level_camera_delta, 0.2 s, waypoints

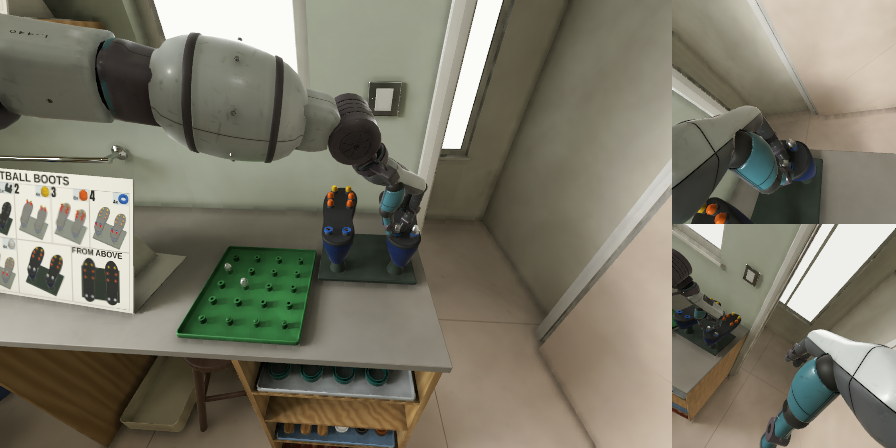R 449 45 202, 0 100 0, 5 0 100, 119, tips 21 -14 152, 30 130 154, 6 130 155. L 134 340 461, 1 100 1, -85 1 -53, 2, tips 21 -42 153, 24 -73 154, 9 -56 79. Base. Head 3 36. Camera 515, 0 59 81, 100 0 0

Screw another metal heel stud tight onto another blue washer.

R500500500500500500500t500500500i500500500 L501501502499529499498t503479493i503519493m500501500 B500500500
